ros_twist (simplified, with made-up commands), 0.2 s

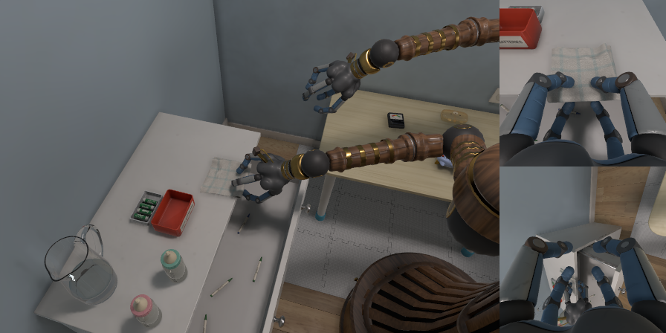R 750 114 324, 46 47 -76, -88 11 -46, 60, tips 0 -40 179, 40 0 179, 0 40 179, -40 0 179. L 629 465 202, 56 56 -62, 81 -19 56, 53, tips 0 35 179, 36 0 179, 0 -38 179, -38 0 179. Camera -5 758 1209, 54 -27 -80, -48 -88 -2

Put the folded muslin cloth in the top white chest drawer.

right_twist: {linear: {x: 0.000, y: 0.000, z: 0.000}, angular: {x: 0.00, y: 0.00, z: 0.00}}
right_gripper: {position: 0.061}
right_thumb: {thumb_x: 0.000, thumb_y: 0.000, thumb_z: 0.000}
right_index: {index_x: 0.000, index_y: 0.000, index_z: 0.000}
right_middle: {middle_x: 0.000, middle_y: 0.000, middle_z: 0.000}
right_ring: {ring_x: 0.000, ring_y: 0.000, ring_z: 0.000}
left_twist: {linear: {x: -0.004, y: -0.004, z: 0.004}, angular: {x: 0.00, y: 0.00, z: 0.00}}
left_gripper: {position: 0.045}
left_thumb: {thumb_x: 0.000, thumb_y: -0.016, thumb_z: 0.000}
left_index: {index_x: -0.014, index_y: 0.000, index_z: 0.000}
left_middle: {middle_x: 0.000, middle_y: 0.014, middle_z: 0.000}
left_ring: {ring_x: 0.011, ring_y: 0.000, ring_z: 0.000}
